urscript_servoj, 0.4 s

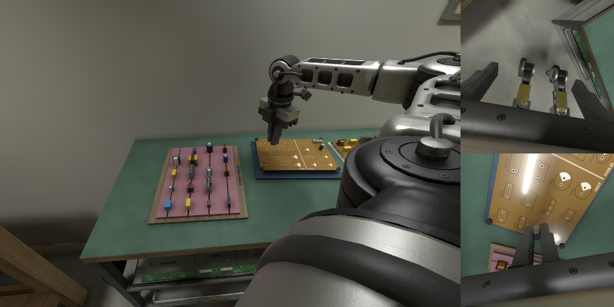R joints 79 97 -85 97 -89 84 -75, 319 -543 910, 0 0 -100, -96 26 0, 11. L joints 105 37 -91 111 -76 93 -106, 388 113 1022, 0 0 -100, 0 -100 0, 110. Torso joints 392. Base. Head -50 40. Camera 95 -66 1275, 49 -59 -64, -77 -64 0
servoj([1.3741, 1.6970, -1.4843, 1.6845, -1.5583, 1.4590, -1.3165]) # right
rq_move(229) # right
servoj([1.8351, 0.6432, -1.5901, 1.9353, -1.3229, 1.6246, -1.8426]) # left
rq_move(0) # left
set_torso([0.392])
set_base([0.000, 0.000, 0.0000])
set_head([-0.8745, 0.6914])

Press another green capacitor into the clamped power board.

servoj([1.4511, 1.9453, -1.5899, 1.6556, -1.5376, 1.4349, -1.2352]) # right
rq_move(254) # right
servoj([1.8338, 0.6432, -1.5915, 1.9364, -1.3253, 1.6230, -1.8422]) # left
